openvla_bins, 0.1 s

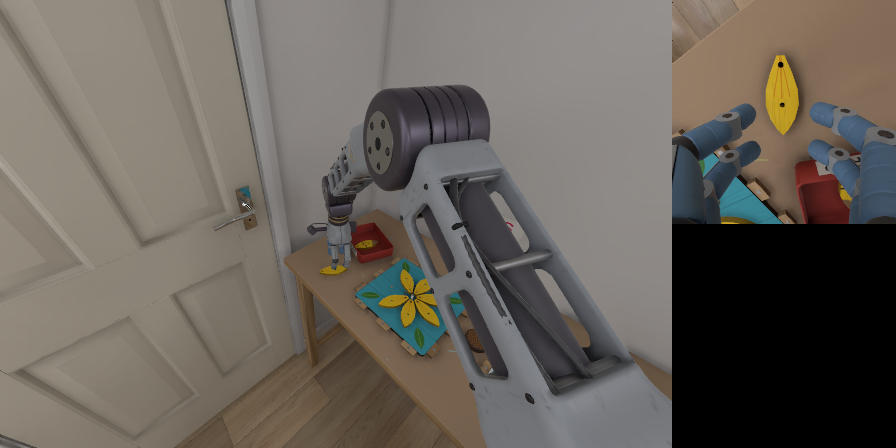R 7 108 807, 0 79 61, -17 -60 78, 44, tips 19 -31 146, 18 30 147, -18 30 146, -18 -30 146. Head 15 37. Camera 634, 0 -80 -60

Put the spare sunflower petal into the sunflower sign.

128 136 133 128 128 128 93 128 128 128 128 130 128 128 130 128 128 126 128 128 128
